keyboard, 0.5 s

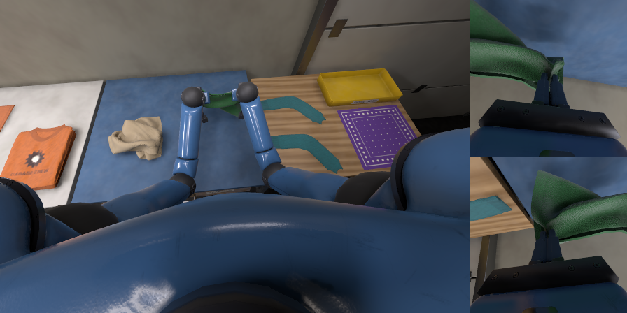R 26 594 575, -8 74 67, -99 0 -11, 5. L -163 595 554, -7 74 67, -99 0 -10, 8. Base. Head -6 67. Camera 1570, 0 92 39, 100 0 0

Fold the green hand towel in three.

R> d8 f51 s66 k10 l1 x5 L> d6 f51 s66 k10 l1 x3
